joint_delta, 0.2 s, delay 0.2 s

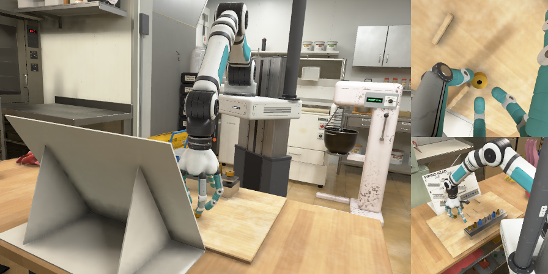R joints -46 58 77 0 45 -64, 498 460 48, 0 0 -100, -35 94 0, 39, tips 0 -27 146, 112 -36 130, 16 22 147, -16 22 147, -113 -37 129. Torso joints 821. Base. Camera 830 1071 361, -48 -85 -19, -87 48 6

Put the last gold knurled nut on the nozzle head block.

R499506499497494503499t500501500i500500500m500500500r501500500l500500500 B500500500
